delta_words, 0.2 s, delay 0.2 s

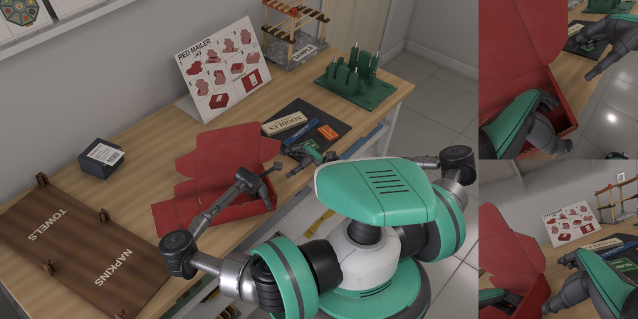R 165 1228 1187, -87 48 -8, -20 -22 95, 85, tips 15 -2 126, 21 96 127, 4 99 125, -12 98 122, -28 100 105. L 94 1291 1074, 41 91 -11, 24 -23 -94, 70, tips 15 -4 124, 21 -89 125, 4 -89 125, -12 -90 122, -28 -92 108. Base. Camera 1330, 0 71 70, 100 0 0

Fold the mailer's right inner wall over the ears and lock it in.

R right 2 up 7 near 12 tipaway 9 ccw 15 tipright 7 close 23t500514499i500494499m500480500r500481500l500486505 L right 0 open 1t500500500i500500500m500499500r500500500l500500500 B500500500
